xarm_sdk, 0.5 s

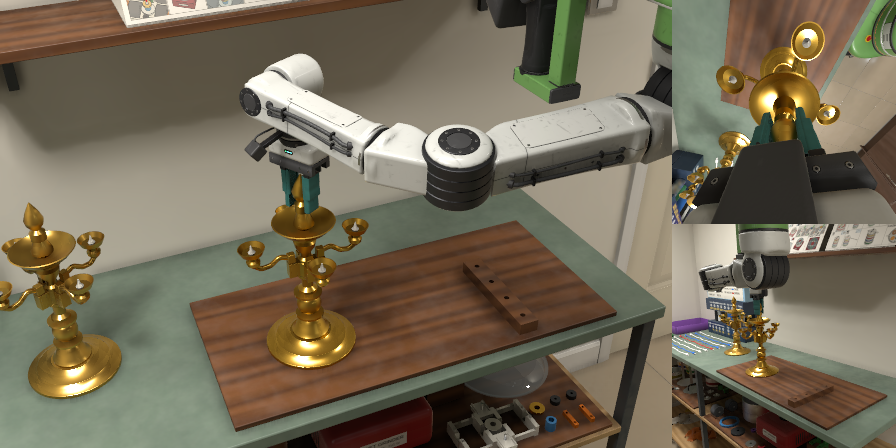R 653 505 331, 0 0 -100, -86 -51 0, 33. Base. Camera -475 847 1035, 79 -28 -54, -36 -93 -4
arm.set_servo_cartesian([652.9, 504.5, 331.5, -179.8, 0.0, -59.0])
arm.set_gripper_position(296)
base.move(0.0, 0.0, 0.0)

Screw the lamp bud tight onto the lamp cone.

arm.set_servo_cartesian([653.1, 504.8, 331.1, -179.8, 0.0, -120.1])
arm.set_gripper_position(7)
